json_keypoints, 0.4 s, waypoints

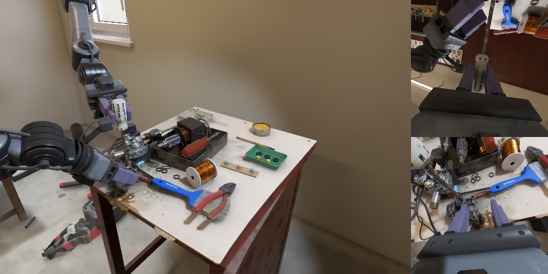R 304 56 57, 5 72 -70, 100 -8 -2, 50. L 264 96 189, 92 -31 -25, 32 95 -1, 28. Base. Camera 768 -255 440, -51 72 -47, 81 59 1
{"right": {"points": [297.9, -30.0, 140.9, 268.7, 58.7, 57.8, 338.7, 52.9, 56.7]}, "left": {"points": [154.1, 133.1, 218.8, 271.7, 118.3, 188.4, 256.4, 73.0, 189.1]}, "base": [0.0, 0.0, 0.000]}

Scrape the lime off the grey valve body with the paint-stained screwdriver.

{"right": {"points": [296.0, -29.9, 135.7, 268.2, 57.6, 50.9, 337.9, 51.6, 50.7]}, "left": {"points": [149.8, 122.2, 216.9, 262.9, 95.0, 185.8, 256.6, 76.0, 185.8]}, "base": [-0.1, -0.1, 0.000]}
